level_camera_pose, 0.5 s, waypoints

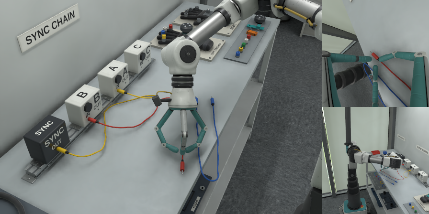R 60 693 604, 0 83 -56, -1 56 83, 22, tips 0 -18 168, 15 9 167, -15 9 168. Base. Camera 714, 0 64 77, 100 0 0
R515673401500583444499556583022t500500500i500500500m500500500 B500500500

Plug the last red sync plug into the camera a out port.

R517681399514583446479555580022
